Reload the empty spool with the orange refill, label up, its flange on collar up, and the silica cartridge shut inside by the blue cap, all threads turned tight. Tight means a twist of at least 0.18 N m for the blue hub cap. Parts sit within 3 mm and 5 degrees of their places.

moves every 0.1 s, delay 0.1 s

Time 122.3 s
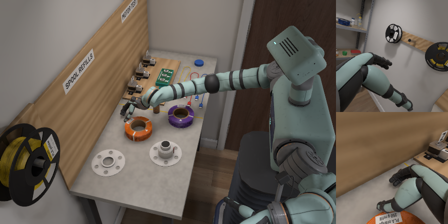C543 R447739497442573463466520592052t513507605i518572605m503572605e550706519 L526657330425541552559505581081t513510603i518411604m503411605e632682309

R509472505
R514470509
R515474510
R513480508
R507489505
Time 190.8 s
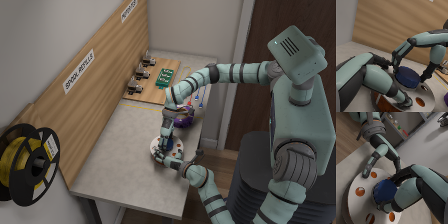C543 R497730447500600500442500419049t513508605i518570605m503570606e550698527 L499734439487537592599509511081t516507602i518411604m503410605e560736337

R500499500500550500500
R500499500500550500500e489496481
R500499500500550500500 Lm495505501
R500499500501549500500
R500499500501550500500
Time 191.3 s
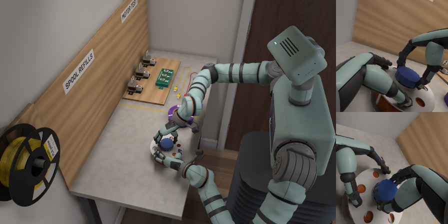C543 R497730447500600499400500499049t512508605i518570605m503570606e545694517 L499734439487537592599509511081t516507602i518411604m503410605e560736337

R500499501501545500500
R500499501501527500500
hold
hold
Rt504523496
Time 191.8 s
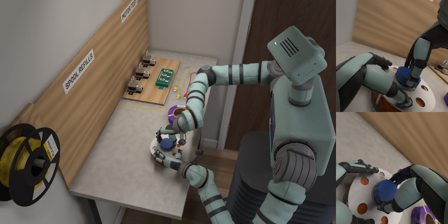C543 R497730447499600500413499548049t512508605i518570605m503570606e541689507 L499734439487537592599509511081t516507602i518411604m503410605e560736337

hold
hold
hold
R500499500500499500500t501516498i500490499m501495499
R500499500500498500500t500504500i500498500m500499500
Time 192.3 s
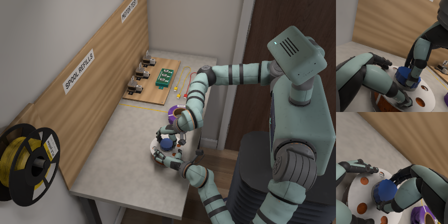C543 R497730447499600501412499548049t513508604i518570605m503570606e541689507 L499734439487537592599509511081t516507602i518411604m503410605e560736337

R500499500500495500500t500499500i500501500m500501500 Lm496505501
R500499500500491500500t500499500i500501500m500502500
R501499500500481500500t500499500i500502500m500502500
R501499501500471500500t500498500i500503500m500503500 Lm495505500
R501499502499462500500t500494500i500507500m500506500
